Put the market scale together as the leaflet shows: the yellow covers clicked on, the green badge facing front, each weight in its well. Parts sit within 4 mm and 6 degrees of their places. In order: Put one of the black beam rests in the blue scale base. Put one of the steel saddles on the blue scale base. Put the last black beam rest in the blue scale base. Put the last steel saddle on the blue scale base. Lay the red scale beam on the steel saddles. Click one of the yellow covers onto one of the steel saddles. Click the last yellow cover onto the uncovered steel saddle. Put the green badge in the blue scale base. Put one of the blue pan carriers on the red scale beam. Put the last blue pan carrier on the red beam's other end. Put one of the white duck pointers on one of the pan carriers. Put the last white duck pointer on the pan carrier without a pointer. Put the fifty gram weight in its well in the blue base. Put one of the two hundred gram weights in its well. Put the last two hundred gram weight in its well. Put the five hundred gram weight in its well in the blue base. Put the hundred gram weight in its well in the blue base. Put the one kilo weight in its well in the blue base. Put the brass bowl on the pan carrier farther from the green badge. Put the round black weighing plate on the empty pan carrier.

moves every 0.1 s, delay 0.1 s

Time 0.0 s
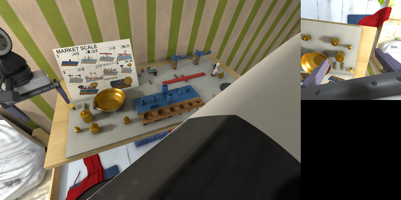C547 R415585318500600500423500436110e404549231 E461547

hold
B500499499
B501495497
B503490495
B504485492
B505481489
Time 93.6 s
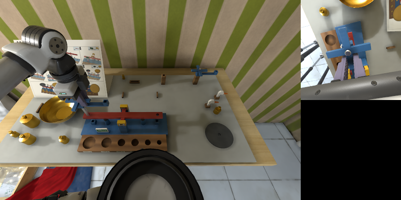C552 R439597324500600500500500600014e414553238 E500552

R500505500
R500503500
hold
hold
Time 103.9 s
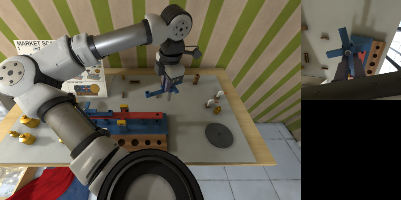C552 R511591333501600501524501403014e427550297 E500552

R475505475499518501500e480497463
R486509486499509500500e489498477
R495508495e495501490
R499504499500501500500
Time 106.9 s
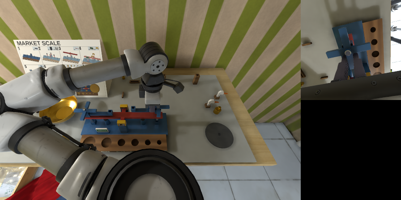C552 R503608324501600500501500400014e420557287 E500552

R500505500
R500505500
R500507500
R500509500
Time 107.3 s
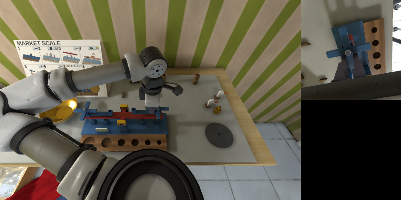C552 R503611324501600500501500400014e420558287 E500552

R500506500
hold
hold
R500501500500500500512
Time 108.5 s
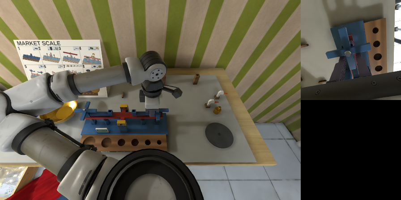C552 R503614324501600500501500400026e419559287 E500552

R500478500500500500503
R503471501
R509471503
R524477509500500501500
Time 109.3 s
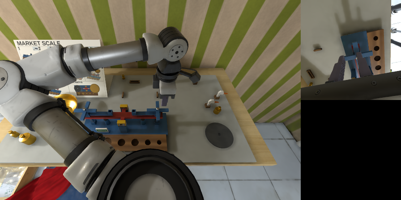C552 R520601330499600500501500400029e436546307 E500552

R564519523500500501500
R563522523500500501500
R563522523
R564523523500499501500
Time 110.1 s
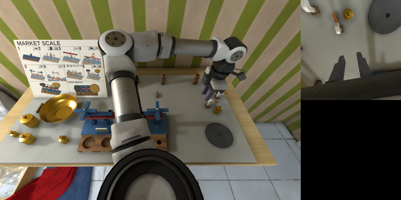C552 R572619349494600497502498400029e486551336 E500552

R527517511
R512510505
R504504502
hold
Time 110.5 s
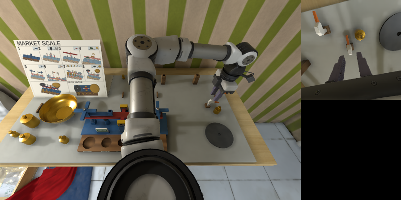C552 R579623351494600498502498400029e494554338 E500552

R500501500500500500500
hold
R500506500
R500515500
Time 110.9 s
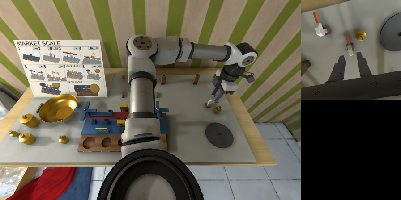C552 R579624352494600498502499400029e494555338 E500552

R500523500
R501526501
R500520500
R500510500
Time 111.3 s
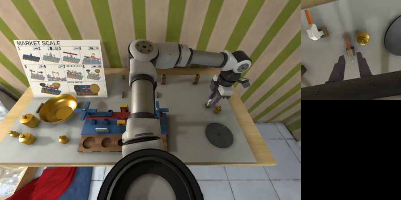C552 R580634351494600498502498400029e494559339 E500552

hold
hold
R500500500500500500471
hold
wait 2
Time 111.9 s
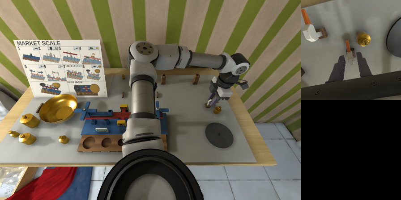C552 R580634351494600498502498400020e494559339 E500552

hold
hold
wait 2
R500489500
R499479500500499500500
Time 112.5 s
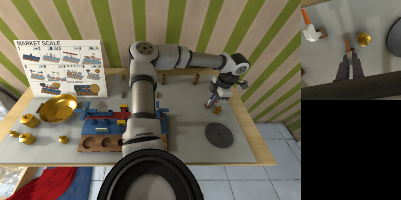C552 R580634352494600498502499400009e494559339 E500552

R494471498500496500500
R486471495500492500500
R470470491500482500500
R455471487500471500500
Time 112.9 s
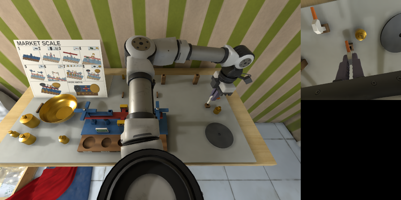C552 R574621350495600498515499401009e488552337 E500552

R446471485500461500500e445479481
R445473484500455500500e441492480
R448475485500452499500e444493476
R451478485500451500500e449497475
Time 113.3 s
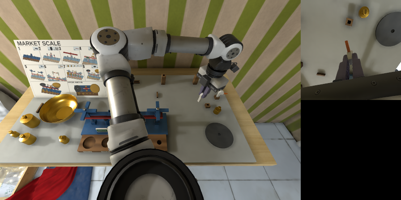C552 R555611345497600497560499420009e465546329 E500552

R454478486500451500500e454496473
R456479487500451500500e457495471
R457480489500451500500e459499470
R458480488500451500500e462496467
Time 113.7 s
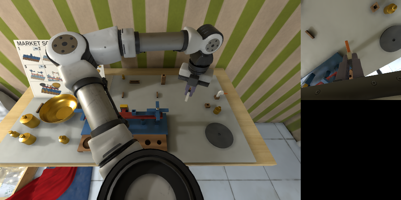C552 R537602339500600497597499476009e447545317 E500552

R458481488500451501500e465495465
R458481488501451501500e466497463
R457482488501452501500e468495458
R454482488500452501500e470487450
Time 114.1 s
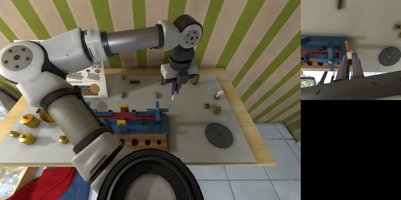C552 R518593334502600499587499550009e433543301 E500552

R451483487500452501500e472489447
R448485485500452501500e471501448
R446491485500455501500e473505445
R446498485499460501500e478503442
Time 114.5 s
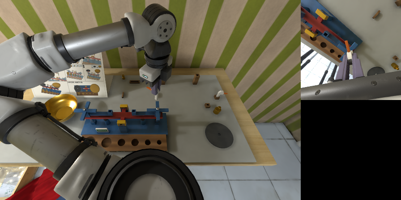C552 R500588329501600500545499589009e421542280 E500552

R454510487499468501500e484504449
R466520490500476501500
R480528495500485501500
R491528498500491501500
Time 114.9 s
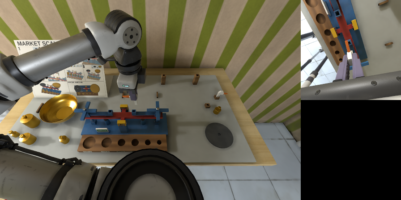C552 R483593324500600500504500600009e416544263 E500552

R497519500500496500500
R500508500
hold
hold
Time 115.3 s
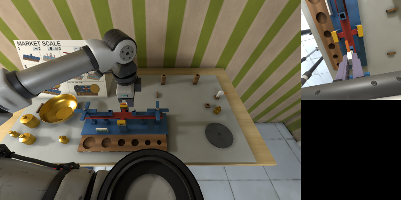C552 R482600324500600500499500600009e416546262 E500552

hold
R500503501
R500506501499500501500
R500507501
R500505500
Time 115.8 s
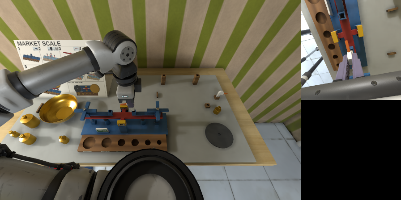C552 R482601324500600499499501600009e416546264 E500552

R500504500
R500504500
R500505500
R501507499
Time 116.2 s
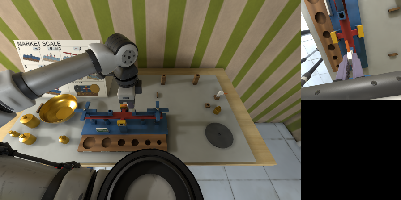C552 R482603324500600499499501600009e416546264 E500552

R501508499
R500508500
R500505500
hold
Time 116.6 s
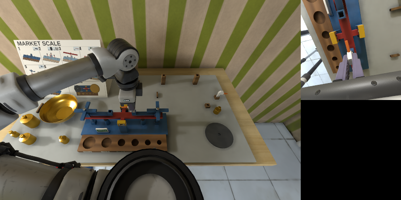C552 R482606324499600499499501600009e415547264 E500552

hold
hold
R500500500500500499513
hold
hold
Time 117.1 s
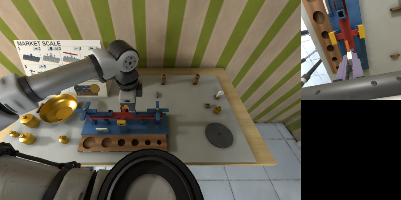C552 R482606324500600499499501600009e415548264 E500552

hold
hold
hold
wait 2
R500489500
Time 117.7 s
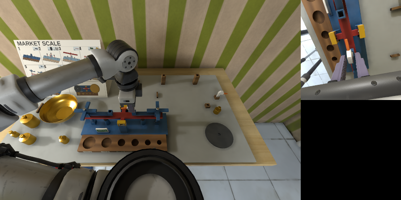C552 R482606324500600499499501600022e415548264 E500552

R501480501500500500506e502495501
R508479503500503500500
R518486506500507500500
R530494512500513500500
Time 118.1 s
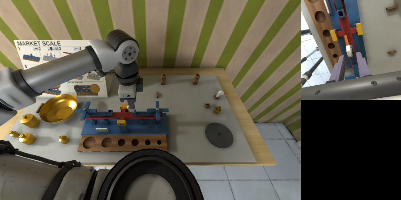C552 R487598326500600500505500600028e417545267 E500552

R541501516500520500500
R553507520500530500500
R560510522500538499500e529508571
R561510522500544499500e533514570
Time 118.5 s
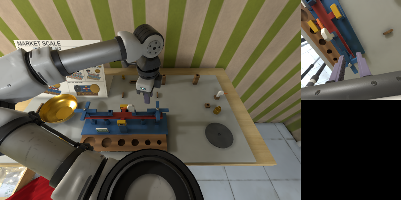C552 R505601333500600499541501591028e425544291 E500552

R558510521500547498500
R554509520500549498500
R552508519500549498500
R550508519500548499500
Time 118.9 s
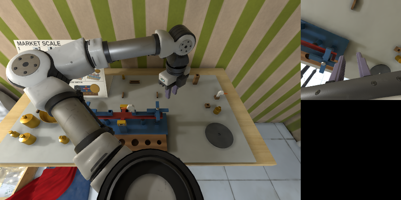C552 R528604341501600498588500547028e441551314 E500552

R549508518500548499500
R548508518499548499500
R547508518499549499500
R548508518499548499500
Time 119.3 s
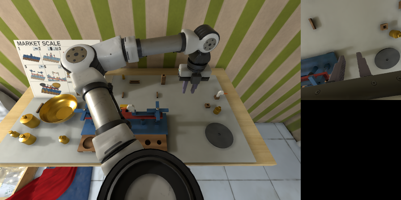C552 R547608348500600496598499481028e459556329 E500552

R549508519500548499500e551516525
R551509519500548500500
R553509521500548500500
R557510522500548500500
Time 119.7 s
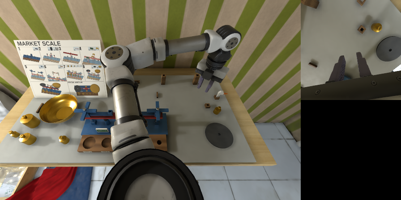C552 R568612355497600495565498424028e481562338 E500552

R560511523500546500500
R560515523500540500500
R555519522500533500500
R540523516500522500500
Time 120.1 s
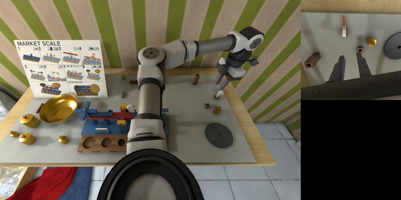C552 R591617364494600496514497401028e508565340 E500552

R523523510501513499500
R509516505501505499500
hold
hold
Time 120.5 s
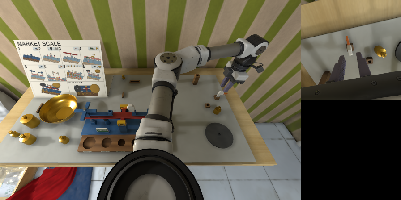C552 R597624366494600497502498400028e515568339 E500552

hold
R500510501
R500521501
R500527500
R500523500
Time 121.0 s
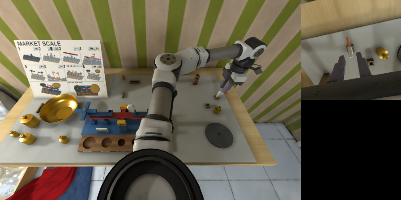C552 R597629367494600498503498400028e514572340 E500552

R500514500
hold
hold
R500500500501500500472
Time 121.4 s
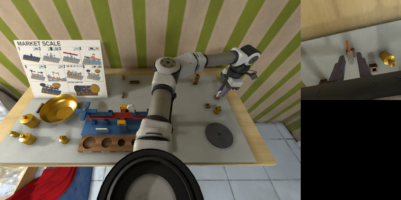C552 R597634367494600498503498400028e514573340 E500552

hold
R500500500500500500500
hold
hold
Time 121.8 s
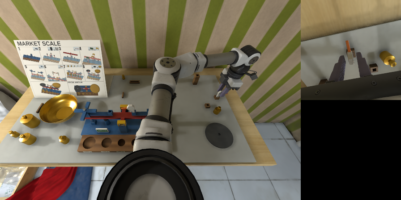C552 R597634367494600498503498400018e514573340 E500552

hold
hold
hold
R500490500
R499480500
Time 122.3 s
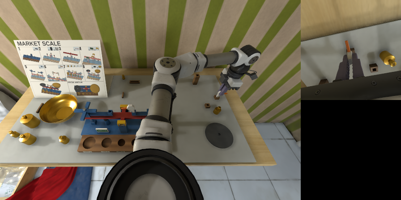C552 R597633367494600498503498400009e514573340 E500552

R496473498
R489475496
R475476492
R459477488
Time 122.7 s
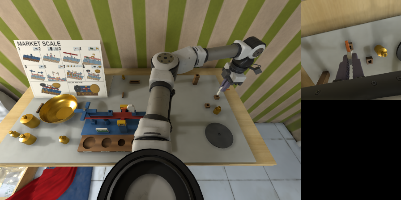C552 R593623365494600498503498400009e509567340 E500552

R447478484e443493500
R442479482500500499500
R439480481
R439479481
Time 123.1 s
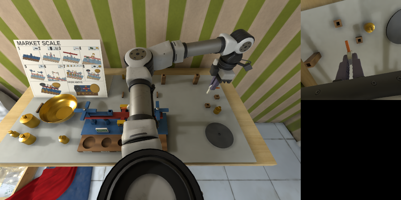C552 R567613357496600499502499400009e485564339 E500552

R439479481e440479481
R439480481499501500500e440476475
R438480481
R439480481500500499500
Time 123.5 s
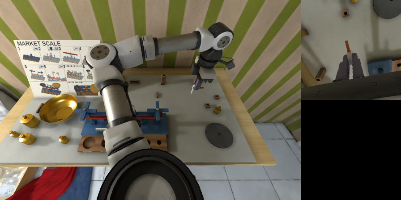C552 R546606351496600499502499400009e461556330 E500552

R439479481e444488462
R439479481e447480455
R439479481499501500500e450483451
R439479481499501499500
